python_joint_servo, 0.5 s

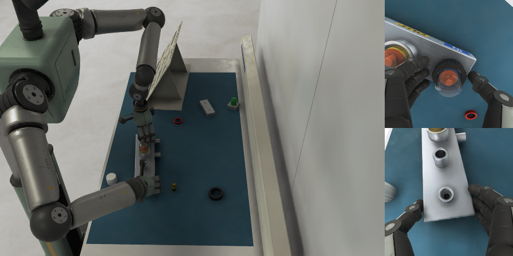R joints 39 60 -79 113 -37 3 122, 360 -104 932, -2 71 -70, 100 3 1, 76, tips 0 -50 145, 23 40 146, 0 45 146, -23 46 146. L joints 83 33 -115 127 -70 -22 117, 331 142 963, -1 1 -100, -43 91 1, 66, tips 0 42 145, 23 -41 147, 0 -41 147, -23 -41 146. Torso joints 907. Base. Camera 583 -1103 2095, -3 75 -66, 100 2 -1
right.servo_j([0.684, 1.054, -1.386, 1.965, -0.642, 0.049, 2.128])
right.gripper.move(0.076)
right.move_thumb(0.000, -0.050, 0.145)
right.move_index(0.023, 0.040, 0.146)
right.move_middle(0.000, 0.045, 0.146)
right.move_ring(-0.023, 0.046, 0.146)
left.servo_j([1.448, 0.579, -2.009, 2.223, -1.227, -0.380, 2.041])
left.gripper.move(0.066)
left.move_thumb(0.000, 0.042, 0.145)
left.move_index(0.023, -0.041, 0.147)
left.move_middle(0.000, -0.041, 0.147)
left.move_ring(-0.023, -0.041, 0.146)
torso.move(0.907)
base.move(0.000, 0.000, 0.000)

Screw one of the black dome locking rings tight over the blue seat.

right.servo_j([0.684, 1.053, -1.386, 1.964, -0.643, 0.048, 2.132])
right.gripper.move(0.061)
right.move_thumb(0.000, -0.043, 0.145)
right.move_index(0.023, 0.039, 0.146)
right.move_middle(0.000, 0.040, 0.146)
right.move_ring(-0.023, 0.041, 0.146)
left.servo_j([1.448, 0.579, -2.009, 2.222, -1.227, -0.379, 2.036])
left.gripper.move(0.048)
left.move_thumb(0.000, 0.032, 0.145)
left.move_index(0.023, -0.030, 0.147)
left.move_middle(0.000, -0.031, 0.147)
left.move_ring(-0.023, -0.030, 0.146)
